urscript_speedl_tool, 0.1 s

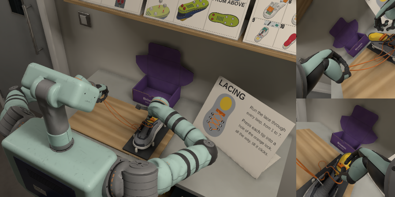R 7 995 1020, -32 94 11, 33 0 94, 3, tips 15 28 90, 15 51 92, 5 36 62. L -205 917 1052, 7 99 12, -49 14 -86, 0, tips 15 -34 91, 16 -43 93, 5 -38 52. Base. Camera 1150, 0 65 76, 100 0 0

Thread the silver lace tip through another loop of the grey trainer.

speedl(in_tool([0.000, 0.000, 0.000, 0.00, 0.00, 0.00]), a=5) # right
rq_move(245) # right
set_thumb([0.000, 0.000, 0.000]) # right
set_index([0.000, 0.000, 0.000]) # right
set_middle([0.000, 0.000, 0.000]) # right
speedl(in_tool([-0.005, 0.000, 0.000, 0.00, 0.00, 0.00]), a=5) # left
rq_move(254) # left
set_thumb([0.000, 0.000, 0.000]) # left
set_index([0.000, 0.000, 0.000]) # left
set_middle([0.000, 0.000, 0.000]) # left
set_base([0.000, 0.000, 0.00])
